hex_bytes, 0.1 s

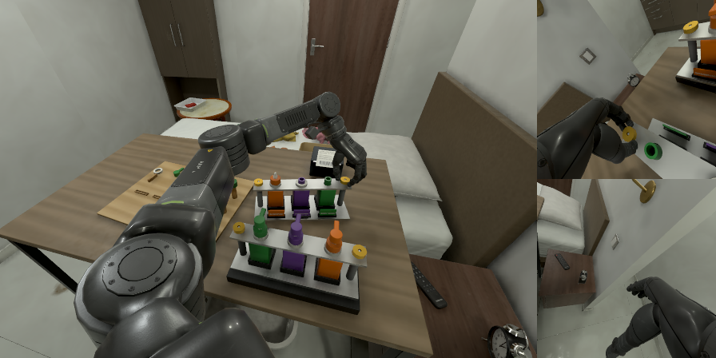R 483 207 -149, 0 100 0, 81 0 59, 96, tips 15 -12 123, 21 106 124, 4 106 125, -13 107 122, -28 104 102. L 219 429 531, 0 100 1, -82 0 57, 23, tips 16 -27 125, 24 -65 126, 6 -65 126, -10 -40 60, -22 -40 54. Base. Head 54 37. Camera 1397, -2 62 78, 100 3 0

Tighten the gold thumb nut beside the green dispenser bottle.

800800800800800800000800800800800800800800800800800800800800800800800800800800800800B948008008007FF7F18028007F3801800800800800800800800800800800800
